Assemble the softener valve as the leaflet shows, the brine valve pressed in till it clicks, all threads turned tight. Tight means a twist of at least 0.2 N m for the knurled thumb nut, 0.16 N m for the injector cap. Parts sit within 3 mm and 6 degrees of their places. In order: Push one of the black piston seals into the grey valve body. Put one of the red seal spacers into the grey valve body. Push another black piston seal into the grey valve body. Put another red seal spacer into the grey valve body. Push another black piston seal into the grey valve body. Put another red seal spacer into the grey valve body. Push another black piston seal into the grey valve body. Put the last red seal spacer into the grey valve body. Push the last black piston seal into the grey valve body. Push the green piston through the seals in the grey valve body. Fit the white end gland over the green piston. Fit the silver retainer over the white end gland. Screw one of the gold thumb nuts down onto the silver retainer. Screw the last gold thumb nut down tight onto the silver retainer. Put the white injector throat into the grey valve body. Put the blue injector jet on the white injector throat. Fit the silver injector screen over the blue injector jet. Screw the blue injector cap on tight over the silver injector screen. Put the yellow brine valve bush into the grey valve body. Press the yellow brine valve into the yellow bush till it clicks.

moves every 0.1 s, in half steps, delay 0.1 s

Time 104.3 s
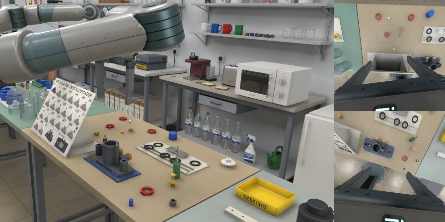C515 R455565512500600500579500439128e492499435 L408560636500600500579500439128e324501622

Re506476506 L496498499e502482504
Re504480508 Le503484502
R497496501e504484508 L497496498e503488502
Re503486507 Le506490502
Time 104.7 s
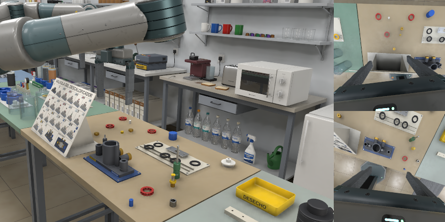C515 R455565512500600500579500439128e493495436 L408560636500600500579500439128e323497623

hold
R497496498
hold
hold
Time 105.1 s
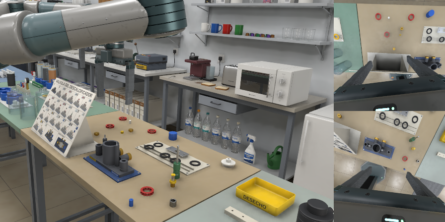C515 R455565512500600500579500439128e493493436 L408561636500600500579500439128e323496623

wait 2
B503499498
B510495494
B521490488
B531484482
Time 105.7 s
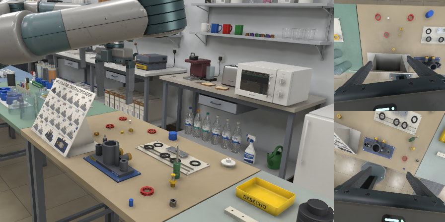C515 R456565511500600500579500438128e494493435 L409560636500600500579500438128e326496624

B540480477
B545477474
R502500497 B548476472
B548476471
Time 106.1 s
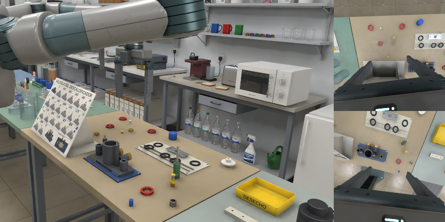C515 R474565512500600500575500434128e507493433 L435561639500600500575500434128e351496631

B546477473
B541479476
B533483480
B524488485
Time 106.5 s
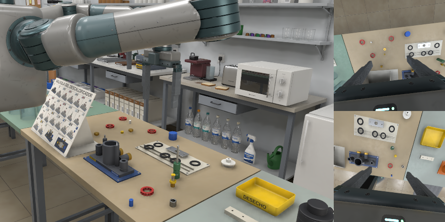C515 R496565509500600500570500428128e523493428 L467560639500600500570500428128e381495638

B514493491
hold
hold
hold
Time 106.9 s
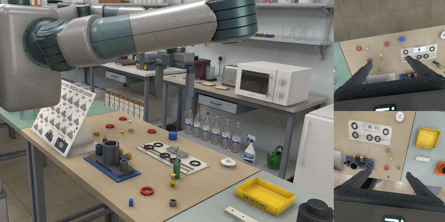C515 R505565507499600500567500426128e528493426 L480561638499600500567500426128e393495640

hold
hold
hold
hold
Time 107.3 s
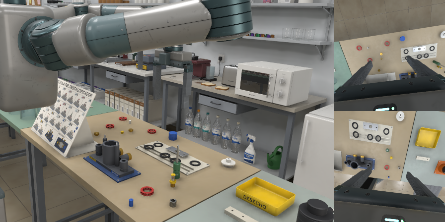C515 R503565507500600500567500426128e528493426 L478560638500600500568500426128e393496639

hold
hold
hold
hold
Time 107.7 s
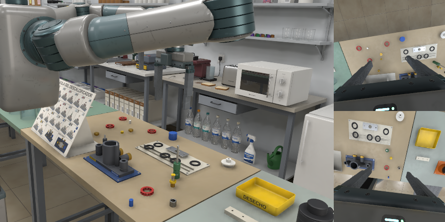C515 R504565507500600500567500426128e528493426 L479560638500600500568500426128e393495640

hold
R501518518500520500500 L494506508500482500500
R504538537500542500460 L488512519500460500460
R508566562500570500460 L479524534500432500460
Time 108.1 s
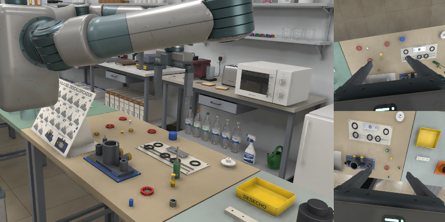C515 R504565508500600500566500425128e528493426 L479560638500600500569500427128e393496640

R513584582500588500460e523522597 L474534545500412500460
R515598591501600498470e523526608 L471542553500400500466
R517604592501604498500e520536611 L473544553500396500500
R516606590501602498500e516546609 L471546553501394498500
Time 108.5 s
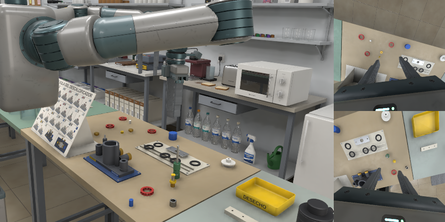C515 R506579520499600499525499403058e532496441 L475566644499600500594500466061e390498641

R515606587503600499500e511556605 L471548551501394498500
R513608586503598499500e507560601 L471550551501394498500
R514610584503598499500e502566597 L473550547500400500500
R514612584501596498500e497570597 L476544540500416500500
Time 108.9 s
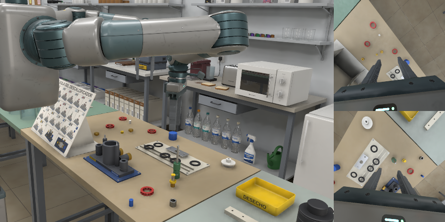C515 R509597535499600499466499406058e534504458 L471574654500600500596500527062e386501644

R515614581501592498500e494574595 L483532530500438500500
R513616575502584496500 L488518517500462500500
R512616564503574497500
R508600543503552497500
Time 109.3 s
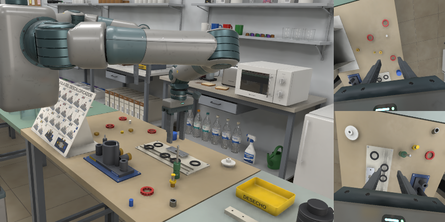C515 R512617549499600498422498437058e534516474 L468581660500600500577500564062e384505645

R505578524503528499500
R501546507503510499500
hold
L499498497
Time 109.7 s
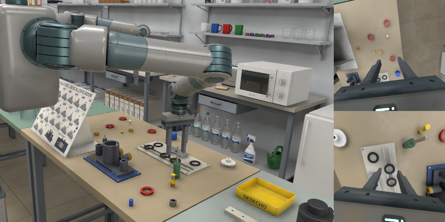C515 R513632555500600499410499457058e532526481 L468581660500600500575500566062e384505645

hold
hold
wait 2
R499496497 L497496497
hold
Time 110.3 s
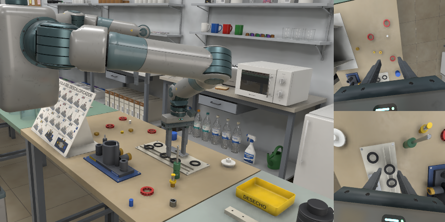C515 R513633555500600500410500457058e532527481 L468581660500600500575500566062e384505645

hold
L497496497
hold
R498498499
R498500499
R496518498
R496536498
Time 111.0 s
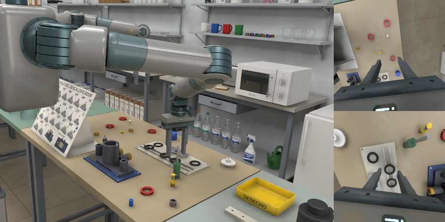C515 R513632555500600500410500457058e532527481 L468581660500600500575500566062e384505645

R497544497
R498536499
R498520499
hold
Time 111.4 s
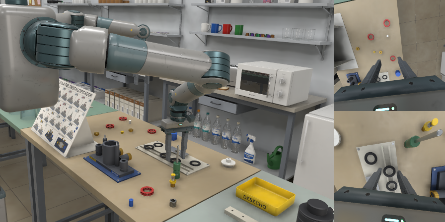C515 R513639555500600500410500457058e531531482 L468581660500600500575500566062e384505645

hold
R499498497500500500462
hold
hold
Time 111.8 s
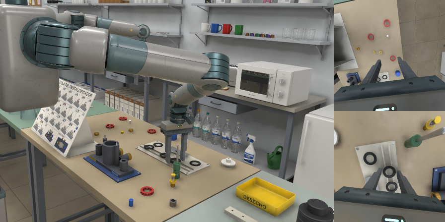C515 R512640555500600500410500457046e531532482 L468581660500600500575500566062e384505645

hold
hold
hold
R496476498
R490452498e504468502
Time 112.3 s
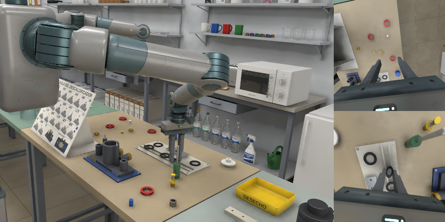C515 R513640555500600500410500457025e531531482 L468581660500600500575500566062e384505645

R470428494500498500500
R444420489500494500500
R416422483500488500500
R397428482500486500500
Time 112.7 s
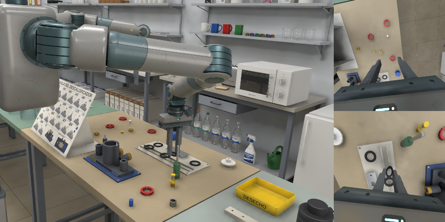C515 R509631554500600500410500456025e532525481 L468581660500600500575500566062e384504645

R385434479497484501500
R379440478497486501500
R377444477497484501500e489470545
R377448477499484502500e486472553
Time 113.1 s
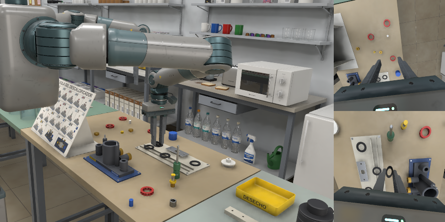C515 R490619551500600500414500448025e531519484 L468581660500600500575500566062e384505645

R375452477499484502500
R375456477499484502500
R373462476499484502500
R376468475500484500500
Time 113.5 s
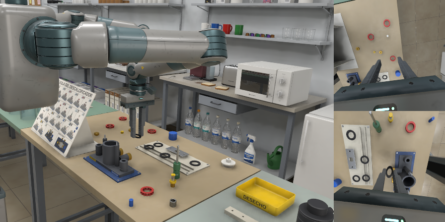C515 R469611548500600500420500441025e528515494 L468581660500600500575500566062e384504645

R390484478500486500500e463500580
R409502483500488500500
R440524487
R467536490499496502500
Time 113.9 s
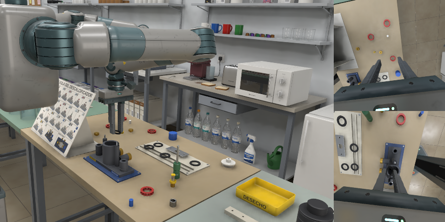C515 R450607544501600500425501434025e522515508 L468581660500600500575500566062e384505645

R487532494
hold
hold
hold
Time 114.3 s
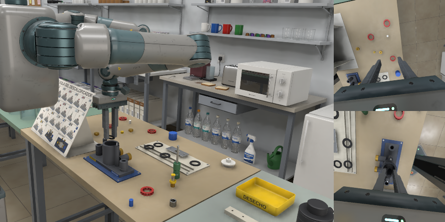C515 R446612543500600500426500433025e520520511 L468581660500600500575500566062e384505645

hold
R502512496
R503526497
R502532496
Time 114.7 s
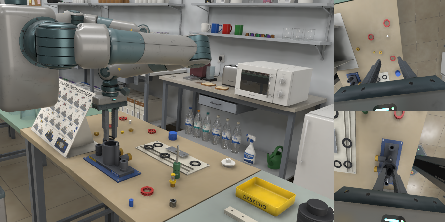C515 R446613543500600500426500433025e520520511 L468581660500600500575500566062e384505645

R501526498
R499516497
hold
hold
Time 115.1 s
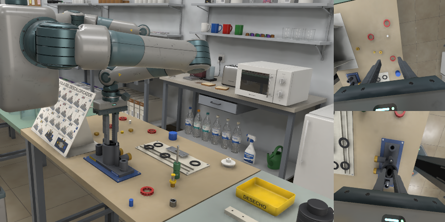C515 R446618543500600500426500433025e520524511 L468581660500600500575500566062e384505645

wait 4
R500500496
hold
hold
R499500497500500500525
hold
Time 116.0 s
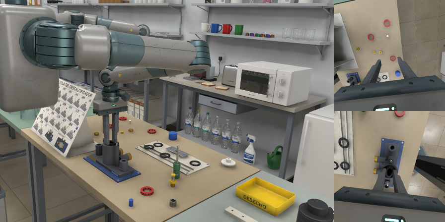C515 R447618543500600500426500433025e520525510 L468581660500600499575500566062e384505645

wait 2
R499498497
R499490497
R500488496500500500460
R501488498500500500460
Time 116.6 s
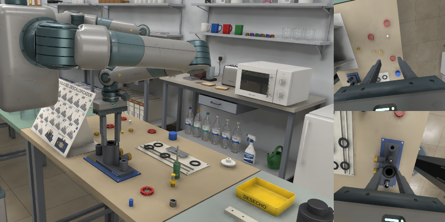C515 R446618543500600500426500433050e520524510 L468581660500600500575500566062e384505645

R499494497500500500475
hold
R499506497 L499498497
R499518497
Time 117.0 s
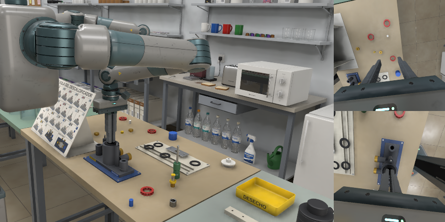C515 R447616543500600500426500433006e520524510 L468581660500600500575500566062e384505645

R499530497
R499536497e497520501
R500538496e498522499
Re499518497
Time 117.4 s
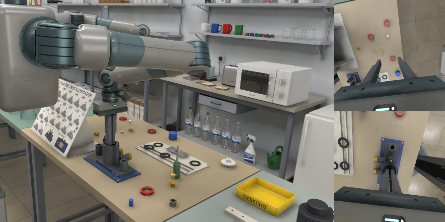C515 R446619543500600500426500433006e520526510 L468581660500600500575500566062e384505645

hold
hold
hold
R502526496
